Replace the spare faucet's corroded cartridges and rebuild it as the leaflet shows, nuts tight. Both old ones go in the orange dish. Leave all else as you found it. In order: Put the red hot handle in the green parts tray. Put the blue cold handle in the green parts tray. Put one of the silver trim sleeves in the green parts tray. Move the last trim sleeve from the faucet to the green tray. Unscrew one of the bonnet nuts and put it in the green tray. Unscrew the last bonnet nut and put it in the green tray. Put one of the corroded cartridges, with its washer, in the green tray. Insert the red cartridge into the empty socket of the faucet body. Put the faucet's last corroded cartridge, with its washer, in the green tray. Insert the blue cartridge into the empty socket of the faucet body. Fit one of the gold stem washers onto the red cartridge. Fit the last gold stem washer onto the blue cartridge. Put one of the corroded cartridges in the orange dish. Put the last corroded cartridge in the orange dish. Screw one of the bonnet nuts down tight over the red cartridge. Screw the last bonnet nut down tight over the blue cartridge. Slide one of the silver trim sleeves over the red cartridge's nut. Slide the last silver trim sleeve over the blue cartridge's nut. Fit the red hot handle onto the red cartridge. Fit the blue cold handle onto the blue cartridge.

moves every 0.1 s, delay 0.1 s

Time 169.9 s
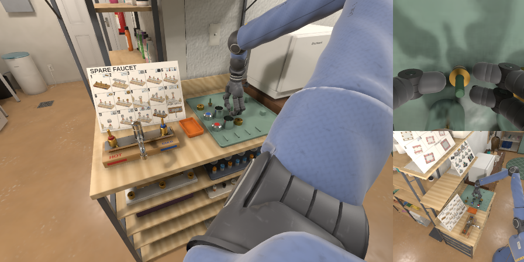C537 R548624455500600500537500407027t500474659i515524660m485524660e603484373 E444537

Rt500505500i500496500m500495500
Rt500506500i500495500
R501498498i500495500m500495500
Rt500503500i500495500m500495500
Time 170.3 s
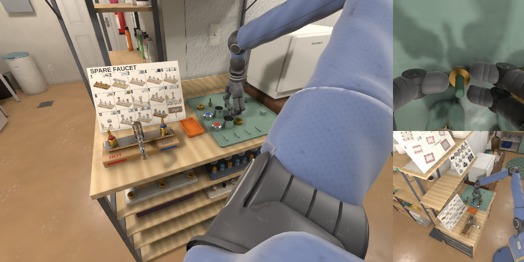C537 R548624455500600500537500407019t500479659i515521660m485520660e603484373 E444537

Rt500502500i500495500m500495500
Rt500503500i500495500m500495500
R500498499t500504500i500495500m500495500
Rt500499499i500500499m500494499
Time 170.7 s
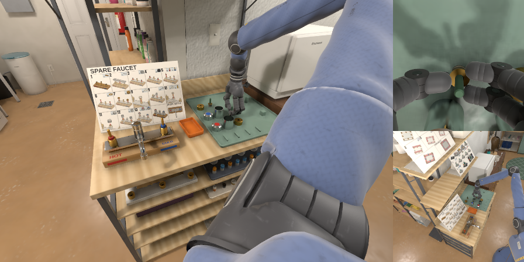C537 R548624455500600500537500407013t500481660i515516661m485516661e603484373 E444537

Ri500500499m500494499
Rt500502498i500498499m500499499
Rt500505498i500497499m500500499
Rt500504499m500501499
